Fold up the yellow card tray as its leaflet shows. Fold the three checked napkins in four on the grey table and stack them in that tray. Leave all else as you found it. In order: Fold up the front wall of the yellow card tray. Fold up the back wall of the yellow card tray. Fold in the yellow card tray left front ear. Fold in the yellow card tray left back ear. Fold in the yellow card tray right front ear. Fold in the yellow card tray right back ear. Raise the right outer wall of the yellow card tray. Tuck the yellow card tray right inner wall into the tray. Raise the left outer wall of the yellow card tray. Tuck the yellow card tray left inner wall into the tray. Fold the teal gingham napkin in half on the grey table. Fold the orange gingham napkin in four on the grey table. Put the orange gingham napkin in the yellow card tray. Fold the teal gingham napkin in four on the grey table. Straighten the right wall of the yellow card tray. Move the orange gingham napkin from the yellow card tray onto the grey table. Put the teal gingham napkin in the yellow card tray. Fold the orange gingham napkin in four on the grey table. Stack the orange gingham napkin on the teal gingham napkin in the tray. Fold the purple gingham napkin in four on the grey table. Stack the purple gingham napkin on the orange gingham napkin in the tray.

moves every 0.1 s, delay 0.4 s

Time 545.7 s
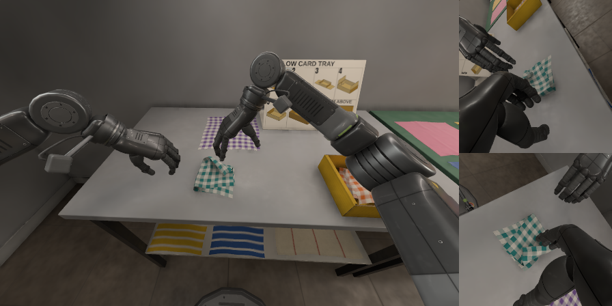C543 R500579333520598506406521472096t515488623i521606624m504606625r488607622l472604602e570556297 L445581316498599513401500486038t515480624i521427625m504427625r487426622l472424609e366549260 E502534

R490516500503488495500
R493520500503491496500
R498521501502495497500
R504517507502498497500
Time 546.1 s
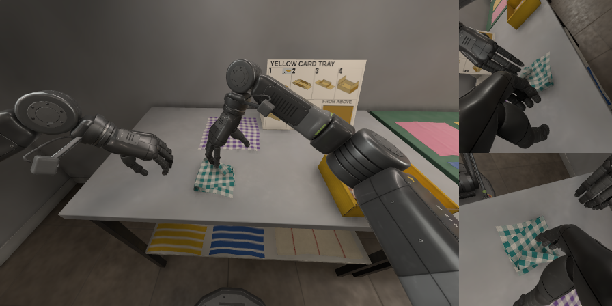C543 R495583334526595515417530454096t515488623i521606624m504606625r488607622l472604602e561554299 L441581316499599514401501486038t515480624i521427625m504427625r487426622l472424609e364549257 E502534

R509511513502499497500
R512504517502500498500
R513499518502500498500
R512495518502500498500
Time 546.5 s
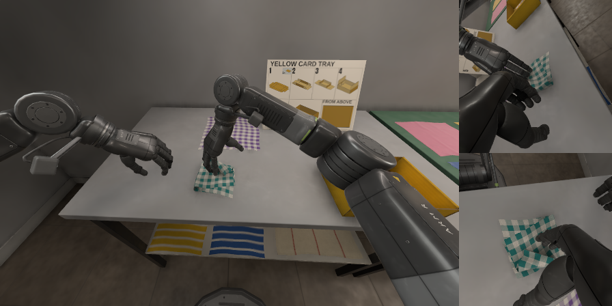C543 R492592335530593521425537446096t515488623i521606624m504606625r488607622l472604602e556556300 L441581316499599514401500486038t515480624i521427625m504427625r487426622l472424609e364550257 E502534

R510494517502500498500
R508495513502500498500
R506496509
R504497505
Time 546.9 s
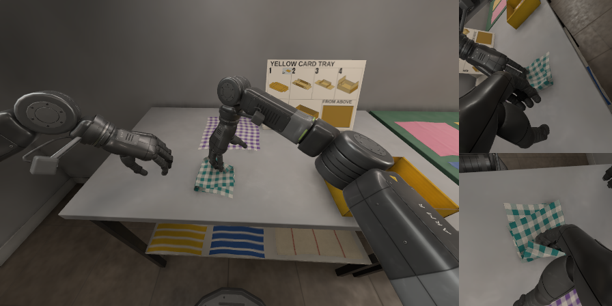C543 R497593342533591524426541447096t515488623i521606624m504606625r488607622l472604602e555556300 L441581316499599514401500486038t515480624i521427625m504427625r487426622l472424609e364550257 E502534

hold
R501498499
hold
hold
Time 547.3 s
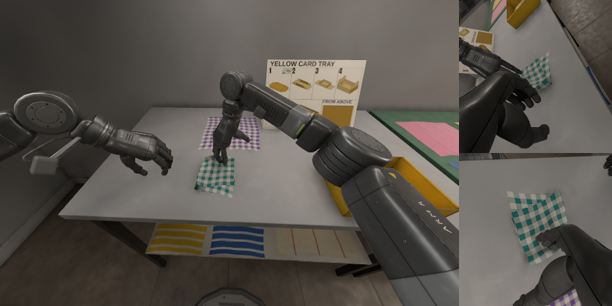C543 R499592347535590525427543447096t515488623i521606624m504606625r488607622l472604602e553553300 L441581316499599514401500486038t515480624i521427625m504427625r487426622l472424609e364550256 E502534

R501499499
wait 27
R501496499500501501500t500508502i500498501m500498500r500498500l500499501 L504499500t500501500i500499500m500499500r500499500l500499500
R501492499499503502500t500513501i500492501m500492500r500492500l500495503 L507500501500501501500
R502488500498506504500t500516501i500489501m500488500r500488500l501492504 L511501501501502501500m500499500
R502486500497508505500t500512500i500488500m500488500r500488500l501492504 L513502502501503500500
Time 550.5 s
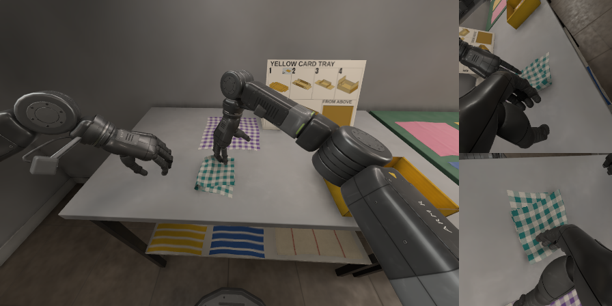C543 R500592348535590525427543447096t515488623i521606624m504606625r488607622l472604602e552553300 L441581316499599514401500486038t515480624i521427625m504427625r487426622l472424609e364550257 E502534

R501485500496509506500t500512500i500488500m500488500r500488500l501491504 L515502502502504500500e506498511
R499485499496509507500t500513500i500488500m500488500r500488500l500492503 L517502503502504500500e507495512
R496488499497510507500t500512500i500488500m500488500r500488500l500489502 L517502503502504500500e508496513
R492492498498510507500t500504500i500488500m500488500r500488500l500489501 L517502503501503500500e508501514
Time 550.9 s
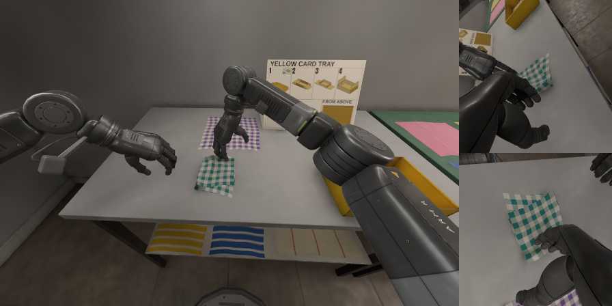C543 R500589348533592522423540451079t515502624i521596625m504597625r488597622l472598606e553552300 L444582316498599515401500488039t515480624i521426625m504426625r487425622l472423609e365549259 E502534

R488498498498510506500t500502500i500495500m500495500r500495500l500489500 L517503503501503500500e508502514
R485500497498510507500t500502500i500495500m500495500r500495500l500496500 L517502503502504500500
R484501497499510507500m500497500l500496500 L517502503502504500500
R484502496499510507500t500499500i500499500m500499500e502505500 L517503502502504500500
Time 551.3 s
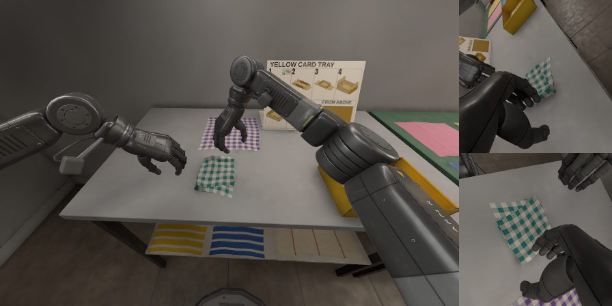C543 R499584348528595514414531459053t515515624i521583625m504584625r488584622l473588609e554551300 L450583318499599516400500493039t515480624i521426625m504426625r487425622l472423609e367549263 E502534

R483502497499511507500t500508499i500495499m500497499 L517504502501504500500
R484502497499511507500t500501500i500499500m500499500 L516505502501503499500
R484502497499510507500t500506500i500497500m500498500 L516506503501503499500
R484501497499510507500t500498500i500502500m500500501 L515507503501503499500
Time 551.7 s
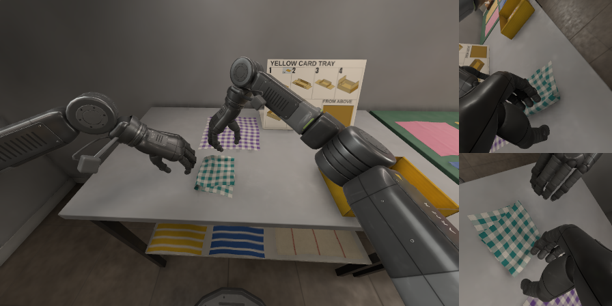C543 R492584347520598508406521472042t515518624i521575625m504575625r488576622l473578609e554553300 L457584319500598518400500498039t515480624i521426625m504426625r487425622l472423609e371548268 E502534

R483502496499510507500 L515507502501504499500
R484503496499510507500i500502500 L515507502501504498500
R485504497499510506500 L515507502501504498500
R486507497499510506500 L513509502
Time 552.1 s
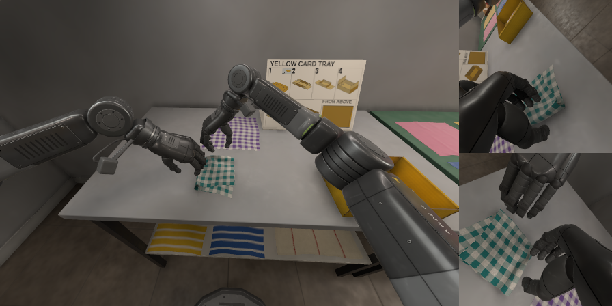C543 R485585346512599504402513484037t515521624i521573625m504574625r488575622l473576609e555556300 L462586321501598520400501503039t515480624i521426625m504426625r487425622l472423609e374549273 E502534

R487514498499509504500 L509511501500502499500
R490519498500507502500 L505512500500501500500
R493519498500505501500 L502510499
R496514499 L501507499
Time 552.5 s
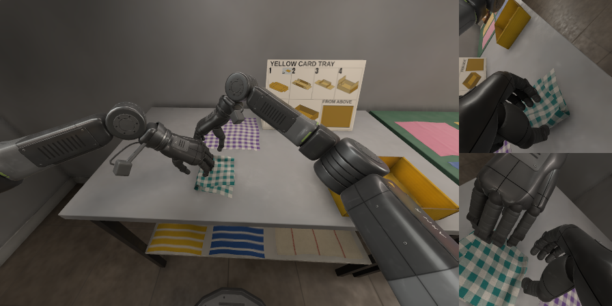C543 R477587345503600501400503500039t515520624i521574625m504574626r488575622l473576609e556560299 L469590322505598520400503509039t515480624i521426625m504426625r487425622l472423609e377551277 E502534

R499507499 L501504499
hold
R501499499500501500500
hold
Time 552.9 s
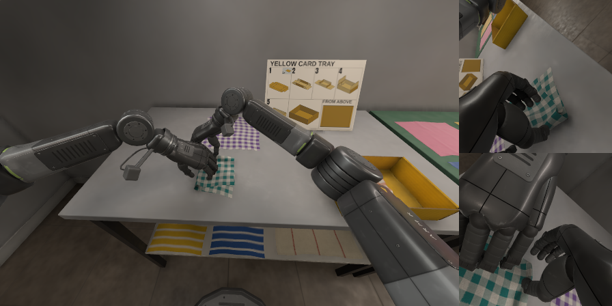C543 R473595345500600500400500509040t515520624i521574625m504574626r488575622l473576609e556565299 L470595323505598520401503510039t515480624i521426625m504426625r487425622l472423609e379554279 E502534

hold
hold
R501502498 L501502499
R501508498 L500508499
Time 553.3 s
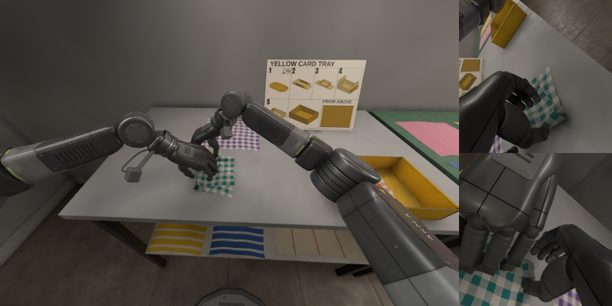C543 R473596345500600500400500510040t515520624i521574625m504574626r488575622l473576609e556566299 L470596323505598520401503510039t515480624i521426625m504426625r487425622l472423609e378554278 E502534

R501514498 L500514498
R501516497 L500516498
R502513497 L500513498
R502508498 L500508499
R501503499 L501503499
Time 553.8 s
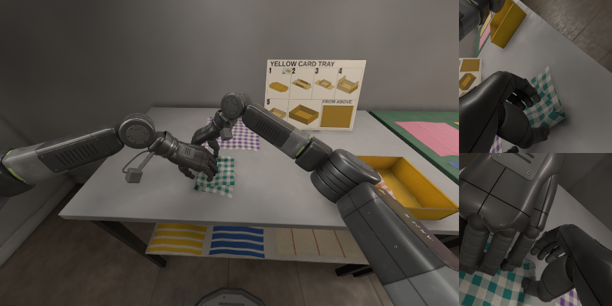C543 R473597345500600500401500510040t515520624i521574625m504574626r488575622l473576609e556567298 L470597323505598520401503510039t515480624i521426625m504426625r487425622l472423609e378555279 E502534

R501502499 L501503500
hold
Rt500500501 L500502500i500499501
Li500498501
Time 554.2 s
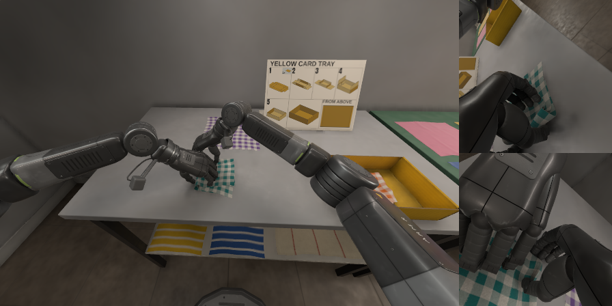C543 R473603344500600500400500510039t515520624i521574625m504574626r488575622l473576609e557571298 L470603322506598520401504510039t515480624i521427625m504426625r487425622l472423609e378557278 E502534

hold
hold
Rt500503500i500498500m500496499r500497500l500498500 Lt500497500i500502500m500502500r500503500l500503500
R501503500t500505500i500496500m500494500r500495500l500496500 Lt500495500i500505500m500505500r500505500l500505500
Rt500505500i500496500r500495500l500496500 L500503499r500505500l500505500
